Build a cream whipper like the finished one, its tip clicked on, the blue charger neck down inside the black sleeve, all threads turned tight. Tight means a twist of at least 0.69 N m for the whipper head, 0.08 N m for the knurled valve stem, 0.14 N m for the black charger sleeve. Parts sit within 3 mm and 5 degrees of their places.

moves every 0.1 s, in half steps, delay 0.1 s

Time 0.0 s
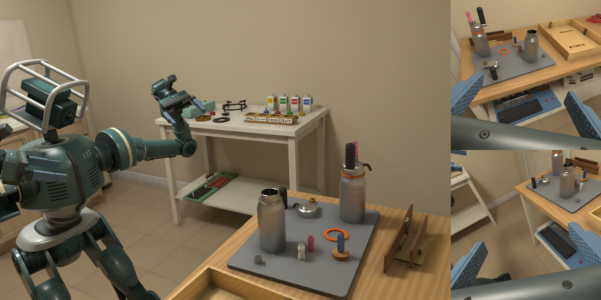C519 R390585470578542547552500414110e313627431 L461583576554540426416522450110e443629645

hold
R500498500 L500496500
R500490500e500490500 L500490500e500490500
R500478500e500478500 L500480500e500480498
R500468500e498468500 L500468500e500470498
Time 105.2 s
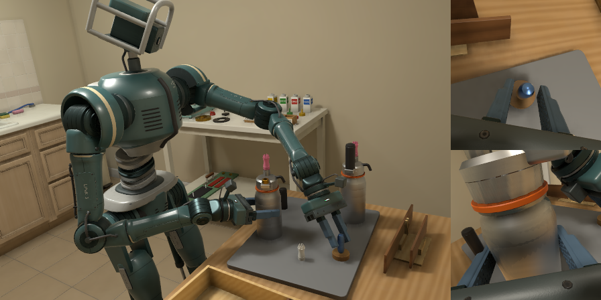C519 R522637501594517529529500404074e397634477 L562649463530578445412500452028e528582563

hold
hold
hold
L500498500
L500488502
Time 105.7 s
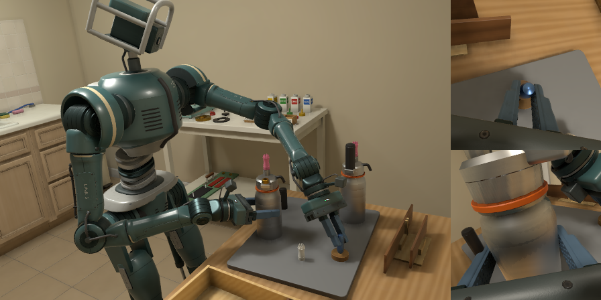C519 R522637501594517529529500404074e397634477 L562649464530578445412500452016e528582563

L500472502
L494454506500504500500
L486440514502508500500
L470420527502518500500
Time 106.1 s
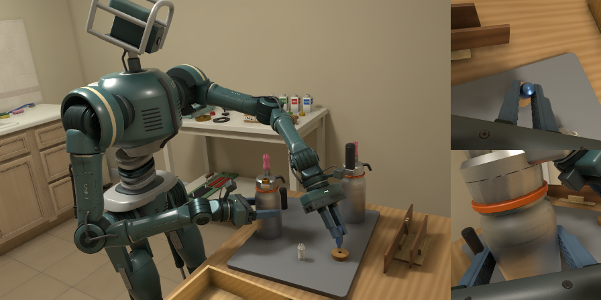C519 R522637501594517529529500404074e397634477 L561641465529578445411500453016e530579566

L453406537502526502500e531440559
L443400543502532502500
L435400545502534502500
L429404545500534502500
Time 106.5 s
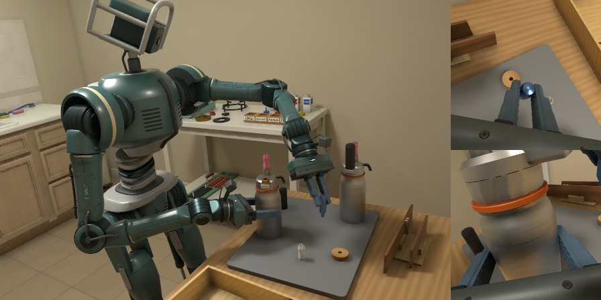C519 R522637501594517529529500404074e397635477 L552624472520579442405500468016e536567578

L427410549500534500500
L421416555500534500500
L415424558498534502500
L415446558498530502500e499478560
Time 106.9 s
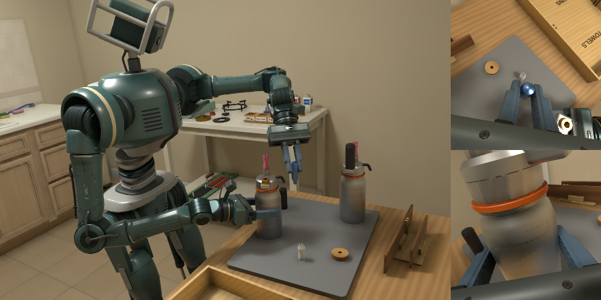C519 R522637501594517529529500404074e397635477 L534602485503579439400500496016e538559592

L421468555498526500500e497486554
L441494543498518500500e497498540
Re500506504 L463510529e496504524
L480510512
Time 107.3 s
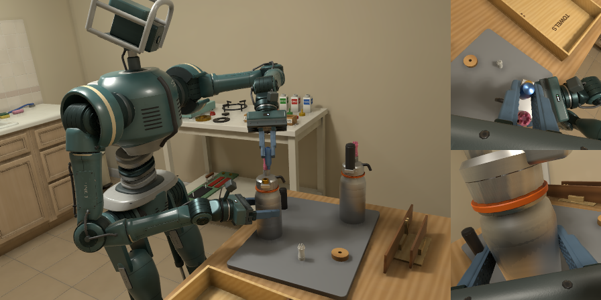C519 R522637501594517529529500404074e397633477 L519596496493578438401500512016e538556603

hold
L500500500500502500500
hold
hold
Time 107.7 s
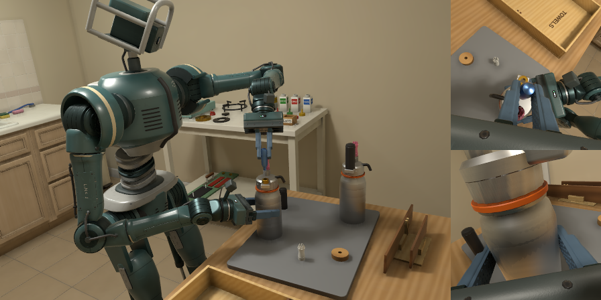C519 R522637501594517529529500404074e397634477 L518597497492578438401500513016e538556605

L500502488
L498504476
L498506472
L498506474
